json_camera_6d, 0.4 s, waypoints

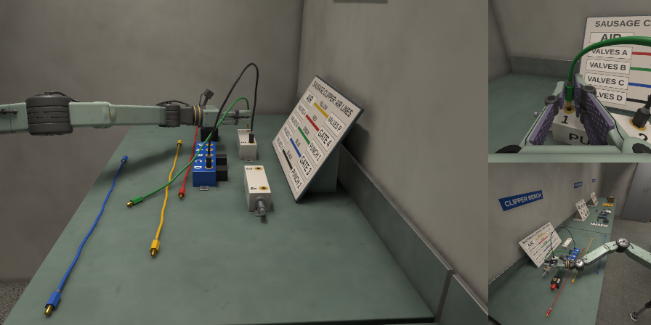R 1 -152 1294, 94 -3 34, 33 35 -88, 14. Base. Camera 452, 2 -93 -38
{"arm": {"position": [0.001, -0.152, 1.294], "rotation": [0.089, -0.936, -0.340, 0.329, 0.350, -0.877], "gripper": 0.014}, "base": [0.000, 0.000, 0.000]}

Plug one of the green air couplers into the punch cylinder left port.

{"arm": {"position": [0.001, -0.139, 1.299], "rotation": [0.092, -0.936, -0.341, 0.326, 0.352, -0.877], "gripper": 0.000}, "base": [0.000, 0.000, 0.000]}
